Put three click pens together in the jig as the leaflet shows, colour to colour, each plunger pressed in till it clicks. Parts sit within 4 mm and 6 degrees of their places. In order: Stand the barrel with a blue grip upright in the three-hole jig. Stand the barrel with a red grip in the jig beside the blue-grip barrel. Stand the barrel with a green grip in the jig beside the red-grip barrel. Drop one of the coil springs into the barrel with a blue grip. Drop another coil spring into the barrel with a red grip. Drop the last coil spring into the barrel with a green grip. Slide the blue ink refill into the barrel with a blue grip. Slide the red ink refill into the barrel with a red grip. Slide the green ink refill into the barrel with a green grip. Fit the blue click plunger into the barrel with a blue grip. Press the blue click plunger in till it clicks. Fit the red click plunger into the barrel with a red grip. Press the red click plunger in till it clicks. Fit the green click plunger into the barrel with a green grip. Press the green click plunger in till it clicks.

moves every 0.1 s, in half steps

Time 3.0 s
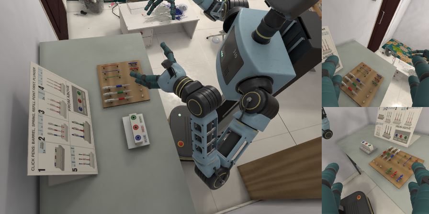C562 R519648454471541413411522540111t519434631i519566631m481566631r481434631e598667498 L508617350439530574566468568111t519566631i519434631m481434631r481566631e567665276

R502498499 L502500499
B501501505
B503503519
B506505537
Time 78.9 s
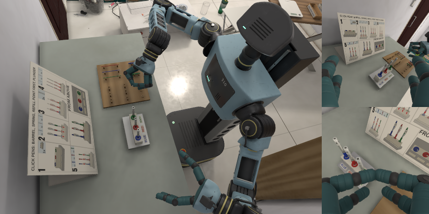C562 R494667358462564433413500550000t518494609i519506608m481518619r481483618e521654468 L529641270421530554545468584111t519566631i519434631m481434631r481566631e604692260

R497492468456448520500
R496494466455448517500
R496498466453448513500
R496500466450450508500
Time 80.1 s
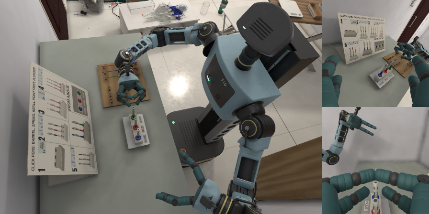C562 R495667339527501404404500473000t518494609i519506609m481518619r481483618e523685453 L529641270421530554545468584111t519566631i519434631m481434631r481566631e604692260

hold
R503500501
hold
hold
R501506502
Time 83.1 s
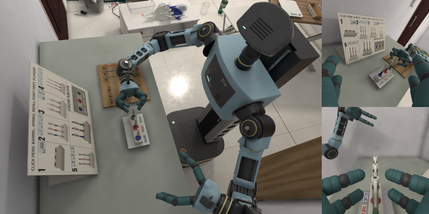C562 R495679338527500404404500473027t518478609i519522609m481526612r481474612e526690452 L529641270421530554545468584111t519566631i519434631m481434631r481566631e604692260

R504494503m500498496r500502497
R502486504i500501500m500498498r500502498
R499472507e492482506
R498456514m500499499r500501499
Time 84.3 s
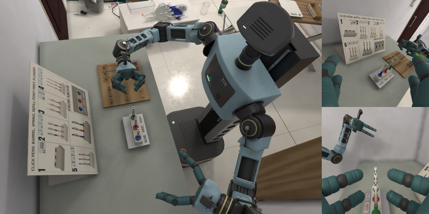C562 R491664352527500404404500473030t518477609i519523609m481524609r481476609e526683461 L529641270421530554545468584111t519566631i519434631m481434631r481566631e604691260

R499498507
hold
hold
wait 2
Rt500495507i500505507m500505507r500495507
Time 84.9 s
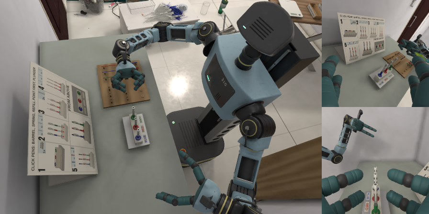C562 R491664353527500404404500473031t518477609i519524609m481524609r481476609e526683461 L529641270421530554545468584111t519566631i519434631m481434631r481566631e604691260

Rt500483518i500518518m500518518r500482518
Rt500469521i500533521m500533521r500467521
Rt500465515i500534516m500534516r500466516
Rt500476506i500528507m500528507r500472507
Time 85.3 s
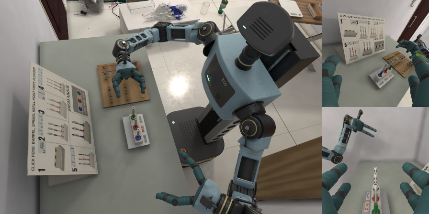C562 R491664353527500404404500473096t518443631i519555631m481555631r481445631e526683461 L529641270421530554545468584111t519566631i519434631m481434631r481566631e604691260

hold
Rt500495500
Rt500497500
Rt500504500i500493500m500494500r500506500
R497500508t500512500i500488500m500488500r500512500
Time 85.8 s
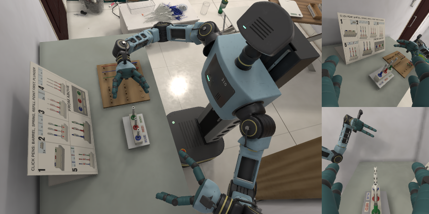C562 R491664353527500404404500473111t518435631i519565631m481565631r481435631e526683461 L529641270421530554545468584111t519566631i519434631m481434631r481566631e604691260

R492500515502500499500i500488500m500488500
R484506526507504496500t500510499i500489499m500489499r500510499
R476510537512510494500t500511500i500489500m500489500r500510500
R472516546522518486500t500511500i500488500m500489500r500511500
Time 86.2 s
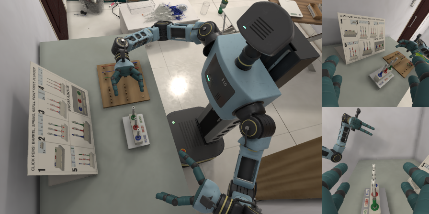C562 R489665356525503403403503475084t518450631i519550631m481551631r481448631e527681463 L529641270421530554545468584111t519566631i519434631m481434631r481566631e604691260

R469518550531526482500t500512500i500488500m500488500r500511500
R470520551536530479500t500511500i500488500m500489500r500511500
R468522552540534477500t500511500i500488500m500489500r500511500
R468522551542534476500t500512500i500488500m500488500r500511500
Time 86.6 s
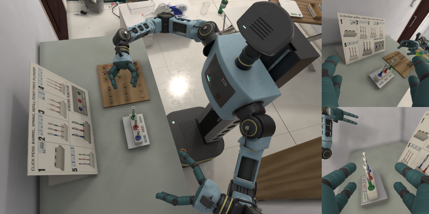C562 R482670365510521403402517494057t518464631i519537631m481538631r481461631e529673472 L529641270421530554545468584111t519566631i519434631m481434631r481566631e604691260

R466522551542536476500t500512500i500488500m500488500r500512500
R466524551542534476500t500512500i500488500m500488500r500512500
R468524551542534476500t500513500i500488500m500488500r500512500
R467524549544534475500t500506500i500488500m500487500r500513500
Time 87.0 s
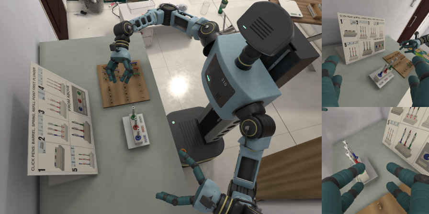C562 R476675373496544410406529519029t518478631i519524631m481525631r481474632e531665477 L529641270421530554545468584111t519566631i519434631m481434631r481566631e604691260

R467524549544536475500t500506500i500494500m500494500r500511500
R467526549544536475500i500495500m500494500r500506500
R468526548544536475500t500503499i500497499m500497499r500503499
R468526546542536476500t500506498i500491497m500491497r500507497
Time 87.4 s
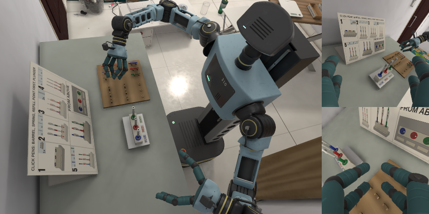C562 R469680382487567427418534546016t518484631i519516631m481517631r481483631e529660476 L529641270421530554545468584111t519566631i519434631m481434631r481566631e604691260

R468528546542536476500t500501500i500499500m500498500r500502500
R468528546544534475500
R468528546544534475500e465476462
R467530544544534475500
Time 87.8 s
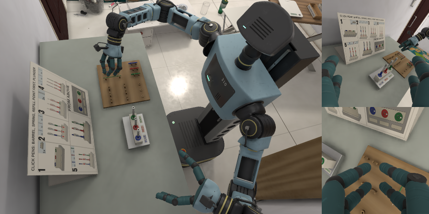C562 R463685390485585449434530569012t518486631i519514631m481514631r481485631e524657471 L529641270421530554545468584111t519566631i519434631m481434631r481566631e604691260

R467530544544534475500
R467532544544534475500
R467532542544534477500
R469534541543534478500
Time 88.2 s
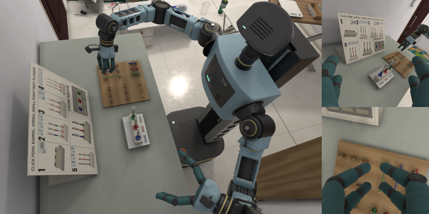C562 R457691398490596475454518587013t518485631i519515631m481515631r481485631e518654462 L529641270421530554545468584111t519566631i519434631m481434631r481566631e604691260

R469534541541532479500
R473536539533526481500
R475536535525518487500
R483532524516510492500
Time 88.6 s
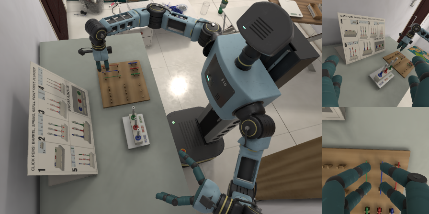C562 R451697405499600496471503596013t518485631i519515631m481515631r481485631e513653452 L529641270421530554545468584111t519566631i519434631m481434631r481566631e604691260

R490526516
hold
R500508504
R501502502
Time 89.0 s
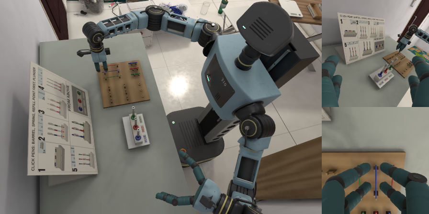C562 R450701407500600500472500596013t518485631i519515631m481515631r481485631e513653450 L529641270421530554545468584111t519566631i519434631m481434631r481566631e604692260

hold
hold
R503508501500502500500
R503520501
R501532502
